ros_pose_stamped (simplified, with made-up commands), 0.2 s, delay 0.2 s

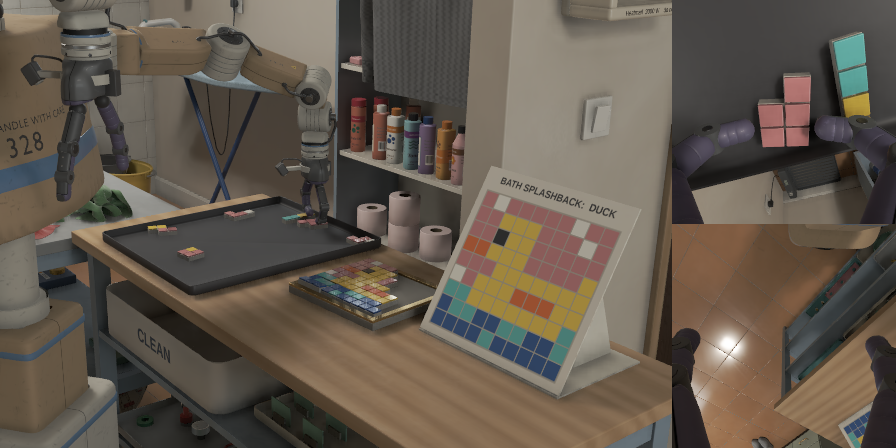R 336 -268 358, 0 0 -100, 0 100 0, 126, tips 0 -74 146, 0 74 147. L 357 624 18, 0 0 -100, -60 80 0, 42, tips 0 30 130, 0 -29 131. Base. Camera 943 -1324 688, -25 91 -32, 96 27 1
right_pose: {position: {x: 0.3356, y: -0.2683, z: 0.3576}, orientation: {x: 0.000, y: -1.000, z: 0.000, w: 0.001}}
right_gripper: {position: 0.1261}
right_thumb: {thumb_x: 0.0000, thumb_y: -0.0744, thumb_z: 0.1461}
right_index: {index_x: 0.0000, index_y: 0.0737, index_z: 0.1467}
left_pose: {position: {x: 0.3573, y: 0.6244, z: 0.0179}, orientation: {x: -0.315, y: 0.949, z: 0.000, w: 0.000}}
left_gripper: {position: 0.0423}
left_thumb: {thumb_x: 0.0000, thumb_y: 0.0300, thumb_z: 0.1303}
left_index: {index_x: 0.0000, index_y: -0.0289, index_z: 0.1310}
base: {forward: 0.0000, left: 0.0000, turn_left: 0.000}

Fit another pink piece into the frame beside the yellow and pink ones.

right_pose: {position: {x: 0.3357, y: -0.2682, z: 0.3576}, orientation: {x: 0.000, y: -1.000, z: 0.000, w: 0.001}}
right_index: {index_x: 0.0000, index_y: 0.0736, index_z: 0.1468}
left_pose: {position: {x: 0.3576, y: 0.6242, z: 0.0105}, orientation: {x: -0.315, y: 0.949, z: -0.001, w: 0.000}}
left_gripper: {position: 0.0421}
left_thumb: {thumb_x: 0.0000, thumb_y: 0.0301, thumb_z: 0.1303}
left_index: {index_x: 0.0000, index_y: -0.0287, index_z: 0.1309}
base: {forward: 0.0001, left: 0.0000, turn_left: 0.000}
